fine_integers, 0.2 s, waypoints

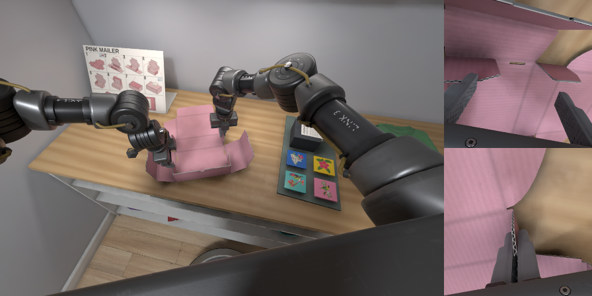R 652 -107 42, 7 4 -100, 0 -100 -4, 3. L 541 116 100, 37 -9 -93, 93 1 37, 93. Head -10 53. Camera 121 -12 647, 59 -10 -80, -17 -98 0
65246,-10747,4211,-31031,-28,-1054,259,54067,11619,9995,19876,19689,2892,9282,-1741,9243

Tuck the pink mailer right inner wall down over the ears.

64182,-10584,4741,-30795,-94,-4723,16,53958,11596,9120,19875,19646,3000,9533,-1739,9243
